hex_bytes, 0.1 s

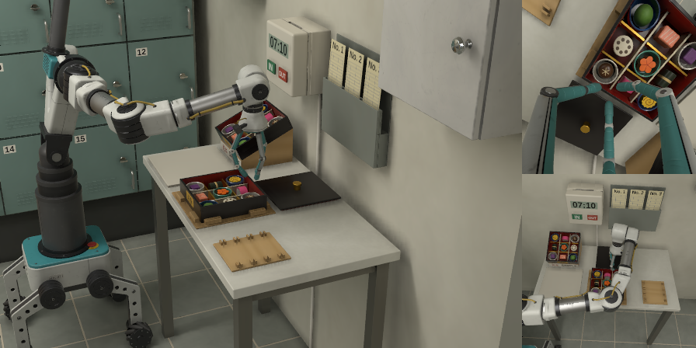R -23 945 2002, 0 100 0, -46 0 89, 31, tips 0 -22 200, 19 11 200, -19 11 200. Base. Camera 1047, 0 43 90, 100 0 0

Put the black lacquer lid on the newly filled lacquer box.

71A7CF80780E80067AD1D800800800800800800800800800800800800
